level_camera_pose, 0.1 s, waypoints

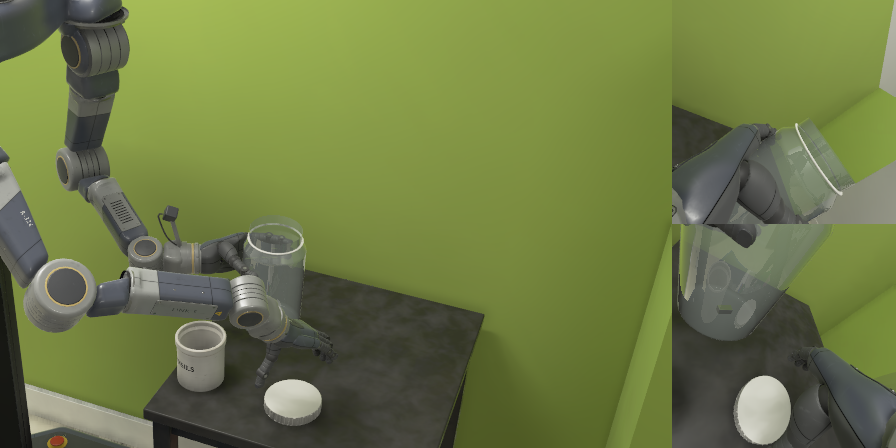R -5 1111 1340, 1 100 0, 75 0 66, 96, tips 15 -23 117, 21 117 118, 4 117 119, -13 118 115, -28 115 94. L -54 979 1497, 88 0 -48, -48 0 -88, 96, tips 13 13 121, 21 -111 120, 4 -111 121, -11 -112 118, -27 -108 99. Camera 1934, 4 51 86, 100 -7 0
R499778585501600500575500566096t500500500i500500500m500500500r500500500l500500500 L486745624588500452452500412096t500500500i500500500m500500500r500500500l500500500

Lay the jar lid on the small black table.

R495761586500600500575500566096l500499500 L484730625586503448448510415093t501484502i499516504m501506501r501503501l500500501
